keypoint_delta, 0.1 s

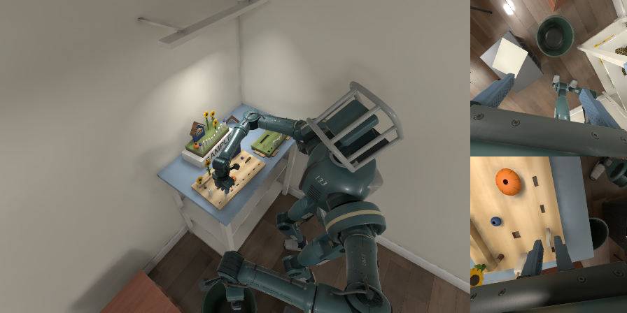R -108 978 634, 0 100 -1, 74 -1 -67, 20. L -44 821 165, 0 100 0, -7 0 100, 110. Base. Camera 1060, -4 75 66, 100 6 0

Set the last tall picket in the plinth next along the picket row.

R501511500498499500498500500 B500500500
